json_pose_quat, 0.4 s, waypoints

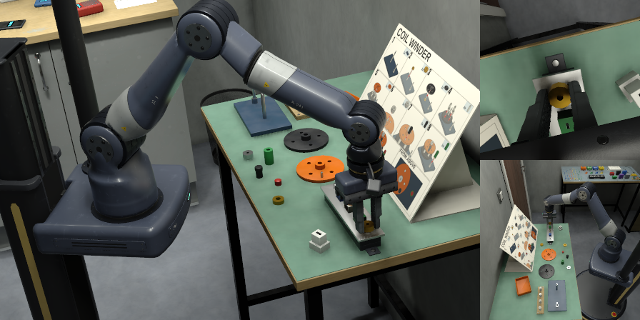R 603 -106 53, 1 -1 -100, -87 -50 0, 23. Base. Camera 694 -1389 968, -22 84 -50, 98 19 -10
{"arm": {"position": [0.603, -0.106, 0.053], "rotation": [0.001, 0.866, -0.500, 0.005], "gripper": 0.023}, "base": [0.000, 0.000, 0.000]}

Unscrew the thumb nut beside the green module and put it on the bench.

{"arm": {"position": [0.602, -0.106, 0.056], "rotation": [0.002, 0.952, -0.307, 0.001], "gripper": 0.000}}
